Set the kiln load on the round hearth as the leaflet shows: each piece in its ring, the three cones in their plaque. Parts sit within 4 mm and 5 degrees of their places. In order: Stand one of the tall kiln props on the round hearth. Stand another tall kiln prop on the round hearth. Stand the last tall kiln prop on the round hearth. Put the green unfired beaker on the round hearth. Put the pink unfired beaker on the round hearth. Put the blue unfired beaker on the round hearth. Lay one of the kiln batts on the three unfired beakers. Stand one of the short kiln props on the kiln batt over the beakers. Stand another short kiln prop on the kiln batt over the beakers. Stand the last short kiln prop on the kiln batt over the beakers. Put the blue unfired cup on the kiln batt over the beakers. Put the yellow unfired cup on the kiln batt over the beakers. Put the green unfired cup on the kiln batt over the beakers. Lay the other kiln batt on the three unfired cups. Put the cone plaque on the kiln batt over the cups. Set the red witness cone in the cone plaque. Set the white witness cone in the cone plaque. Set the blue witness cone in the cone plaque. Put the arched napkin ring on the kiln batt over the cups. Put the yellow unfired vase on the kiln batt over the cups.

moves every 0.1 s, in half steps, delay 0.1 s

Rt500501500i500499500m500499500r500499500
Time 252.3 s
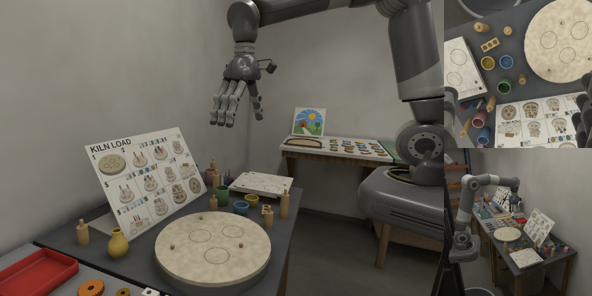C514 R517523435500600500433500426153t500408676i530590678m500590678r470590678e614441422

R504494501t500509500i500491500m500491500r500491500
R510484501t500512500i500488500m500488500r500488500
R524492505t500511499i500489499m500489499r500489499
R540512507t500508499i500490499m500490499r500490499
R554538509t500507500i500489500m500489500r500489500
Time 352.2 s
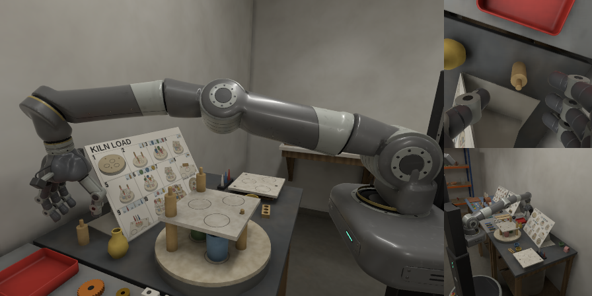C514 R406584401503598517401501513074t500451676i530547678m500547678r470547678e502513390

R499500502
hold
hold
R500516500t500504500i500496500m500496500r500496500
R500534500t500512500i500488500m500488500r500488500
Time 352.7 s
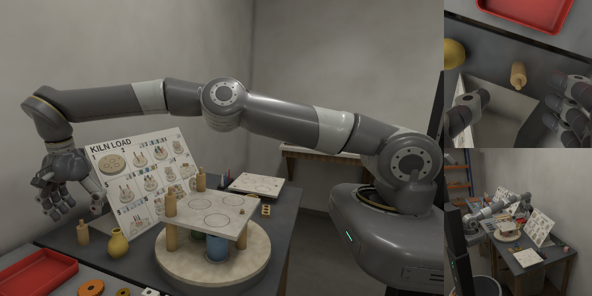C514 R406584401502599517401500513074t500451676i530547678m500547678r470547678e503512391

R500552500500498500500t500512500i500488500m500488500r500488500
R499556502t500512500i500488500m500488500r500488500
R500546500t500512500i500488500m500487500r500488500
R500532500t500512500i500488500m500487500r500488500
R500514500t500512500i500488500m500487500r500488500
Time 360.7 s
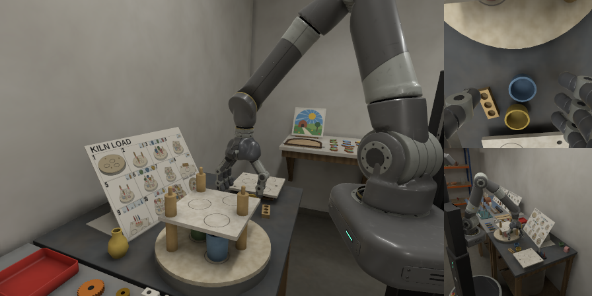C514 R520585443500600501413500549099t500438676i530560678m500560678r470559678e580444405

R500542521499494502500
R500528508
R499514504
R498504499
hold
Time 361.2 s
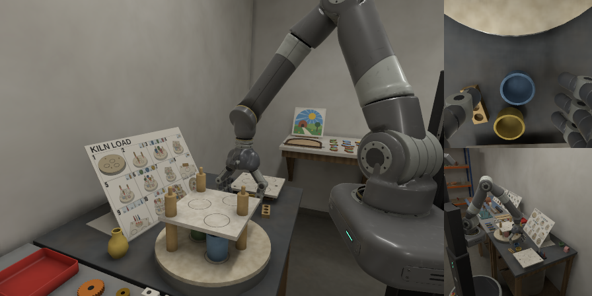C514 R520594447499600499411500546099t500438676i530560678m500560678r470559678e576449416

hold
R502510501t500504500i500496500m500497500r500496500
R500520500t500512500i500488500m500489500r500488500
R501528498i500488500m500489500
R502532499502500499500i500488500m500489500r500488500
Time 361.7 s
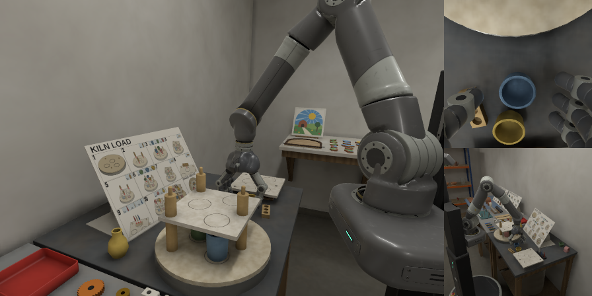C514 R520597447499600500411500546087t500444676i530553678m500554678r470553678e575450417

R502528499t500505500i500488500m500488500r500488500
R501518498t500510500i500488500m500488500r500488500
R500508500t500511500i500488500m500488500r500488500
Rt500512500i500489500m500488500r500489500
Rt500512500i500495500m500494500r500495500
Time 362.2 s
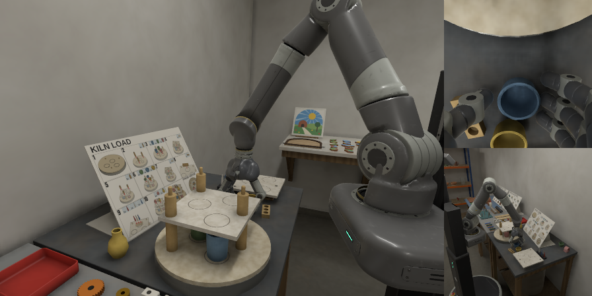C514 R520602447500600501411500546057t500457676i530536678m500537678r470536678e572452420

Rt500506500i500496500m500494500r500496500
Rt500501500i500499500m500498500r500499500
Rt500502499i500498500m500495499r500498500
Rt500506498i500497499m500494498r500497499
Rt500508498i500496499m500493498r500496499
R501498498i500497499
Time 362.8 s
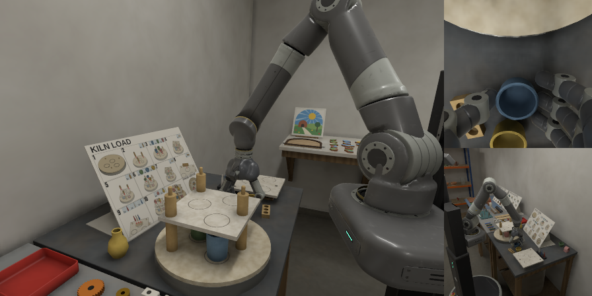C514 R520602447500600501411500546048t500462676i530530678m500533679r470530678e572452420

R501486498t500508498i500497499m500492498r500497499
R500468500i500498500m500491498
R499444496r500498500
R495424488m500490498
R491408474500498500500
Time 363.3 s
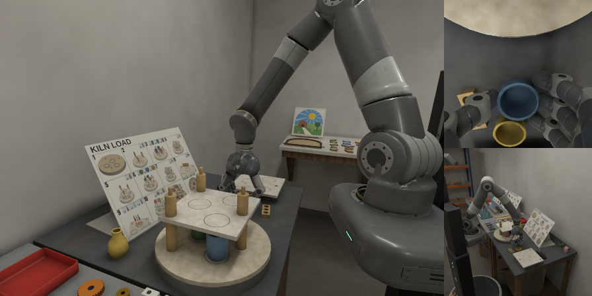C514 R520595447500600501411499546047t500464675i530526677m500534679r470526677e575449415

R485400458
R481406441499498502500
R479416426499496502500
R481426414
R478436407498498499500
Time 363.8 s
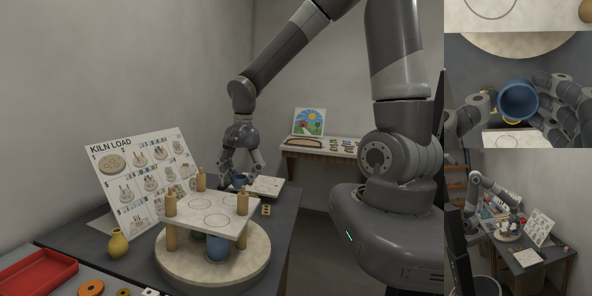C514 R516570434498600502410497544047t500464675i530526677m500534679r470525677e584440391

R469446402498496501500
R461456402498496501500
R445470408500496500500
R429484420499496502500
R421502442498496501500
